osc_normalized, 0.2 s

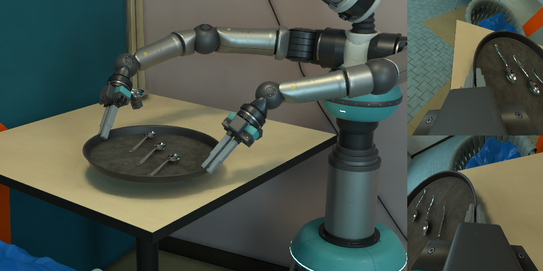R 577 -511 820, 74 17 -65, -12 -92 -38, 3. L 612 -175 806, 65 -38 -66, -13 -91 39, 5. Camera 1915 533 1386, -83 -46 -32, -48 87 0

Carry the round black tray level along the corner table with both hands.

[0.131, -0.006, -0.069, 0.002, 0.000, -0.025, 0.99, 0.151, -0.009, -0.069, 0.004, -0.005, -0.024, 0.99]
